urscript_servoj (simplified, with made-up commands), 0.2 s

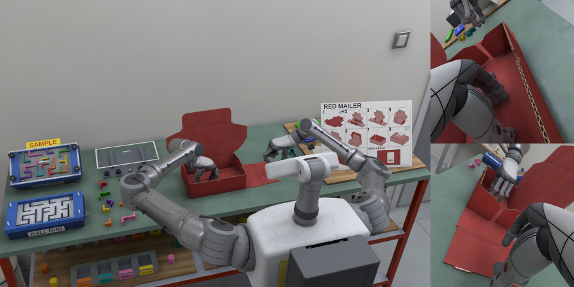R joints 55 48 -37 81 106 -68 -50, 719 -196 52, 5 25 -97, 19 95 26, 16, tips 16 28 122, 17 74 124, 7 47 80, -11 43 71. L joints 72 48 -70 88 103 -53 -33, 700 111 19, 0 0 -100, -19 98 0, 45, tips 13 -19 134, 25 -80 135, 7 -81 135, -11 -82 131. Torso joints 660. Base. Camera -761 495 1274, 79 -23 -57, -27 -96 1
right: servoj([0.9536, 0.8454, -0.6433, 1.4079, 1.8522, -1.1886, -0.8648])
right: rq_move(216)
right: set_thumb([0.016, 0.028, 0.122])
right: set_index([0.017, 0.074, 0.124])
right: set_middle([0.007, 0.047, 0.080])
right: set_ring([-0.011, 0.043, 0.071])
left: servoj([1.2545, 0.8426, -1.2140, 1.5347, 1.8000, -0.9285, -0.5685])
left: rq_move(144)
left: set_thumb([0.013, -0.019, 0.134])
left: set_index([0.025, -0.080, 0.135])
left: set_middle([0.007, -0.081, 0.135])
left: set_ring([-0.011, -0.082, 0.131])
set_torso([0.660])
set_base([0.000, 0.000, 0.0000])

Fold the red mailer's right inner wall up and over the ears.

right: servoj([0.9479, 0.8384, -0.6667, 1.3892, 1.8579, -1.1680, -0.8910])
right: rq_move(217)
right: set_middle([0.007, 0.047, 0.081])
right: set_ring([-0.011, 0.044, 0.071])
left: servoj([1.2467, 0.8377, -1.2181, 1.5281, 1.7994, -0.9260, -0.5743])
left: rq_move(145)
left: set_thumb([0.014, -0.021, 0.134])
left: set_index([0.025, -0.083, 0.135])
left: set_middle([0.007, -0.082, 0.136])
left: set_ring([-0.011, -0.081, 0.131])
set_torso([0.659])
set_base([0.000, 0.000, -0.0001])
